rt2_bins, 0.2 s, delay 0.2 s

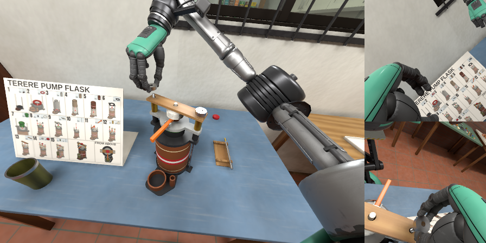R 526 -59 322, -2 -1 -100, -55 84 0, 20, tips 14 28 124, 24 63 126, 6 63 125, -11 43 56, -22 42 51. L 428 373 469, 29 -20 -94, -76 54 -35, 40, tips 15 -19 124, 24 -74 126, 6 -74 125, -10 -41 66, -21 -39 60. Base. Head -19 27. Camera 190 -29 469, 71 -29 -64, -31 -95 8

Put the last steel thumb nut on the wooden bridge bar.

0 130 125 119 130 128 128 241 128 128 128 128 128 128 128 128 128 128 128 128 128 128 128 128 128 128 128 128 128 148 128 128 128 128 128 128 128 128 128 128 128 128 128 128 128 128 128 128 128 128
